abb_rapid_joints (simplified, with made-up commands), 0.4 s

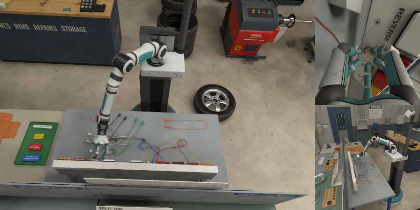R joints 35 64 85 -53 -33 66, 745 -344 1020, 84 -5 -54, 41 -61 68, 37, tips 0 -30 146, 24 -9 145, 15 19 145, -15 21 145, -26 -6 146. Torso joints 895. Base. Camera 1206 5 2393, -55 1 -84, -3 100 4
MoveAbsJ [35.0,63.7,85.0,-53.3,-33.3,65.6], v10, fine, tool0;
g_MoveTo 37.4;
Set_thumb [0.0,-29.6,145.8];
Set_index [23.7,-9.3,145.3];
Set_middle [15.0,19.4,144.6];
Set_ring [-14.8,21.3,145.4];
Set_little [-26.3,-5.8,145.7];
Set_torso [894.7];
Set_base [0.0,0.0,0.0];

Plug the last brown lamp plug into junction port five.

MoveAbsJ [40.1,58.9,92.8,-74.7,-42.3,69.8], v300, fine, tool0;
g_MoveTo 48.9;
Set_thumb [0.0,-33.3,146.8];
Set_index [29.8,-10.0,146.0];
Set_middle [18.5,26.4,146.4];
Set_ring [-18.4,26.4,145.9];
Set_little [-31.1,-9.0,146.0];
